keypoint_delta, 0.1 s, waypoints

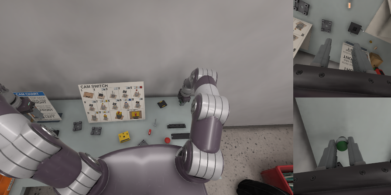R 269 830 523, 0 100 1, 18 1 -98, 27. L -569 589 284, 0 100 0, -96 0 -27, 46. Base. Camera 891, 0 82 57, 100 0 0

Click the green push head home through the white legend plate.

R444469482505501473495500525 L499500500500500499500500499 B500499500
